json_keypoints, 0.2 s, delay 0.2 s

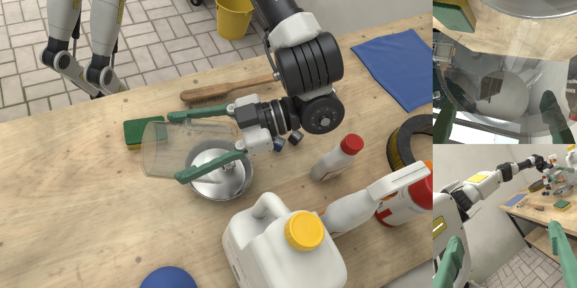R 484 -55 311, -41 91 -7, 85 36 -38, 124. L 561 681 153, 48 -80 -37, 85 52 0, 108. Camera 813 796 655, -49 -9 -87, -36 93 10
{"right": {"points": [533.5, -163.8, 319.7, 422.6, -80.5, 338.5, 545.6, -28.9, 284.2]}, "left": {"points": [503.5, 776.9, 196.4, 616.0, 714.6, 152.3, 506.9, 648.2, 152.7]}}

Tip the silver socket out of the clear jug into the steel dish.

{"right": {"points": [533.4, -164.0, 319.7, 422.5, -80.7, 338.5, 545.5, -29.2, 284.2]}, "left": {"points": [501.4, 780.0, 195.7, 610.2, 714.3, 154.2, 509.4, 653.0, 154.6]}}
